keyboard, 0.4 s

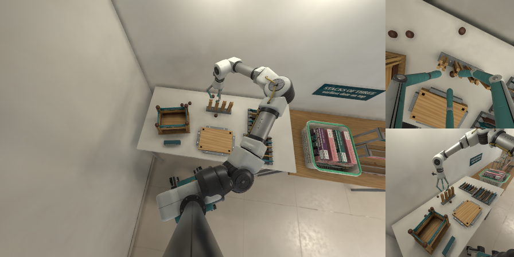R 166 933 638, 1 100 0, 97 -1 -25, 44, tips 0 -28 199, 24 14 200, -25 14 200. Base. Camera 1133, 0 92 38, 100 0 0

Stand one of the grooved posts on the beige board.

> a12 f10 w7 q2
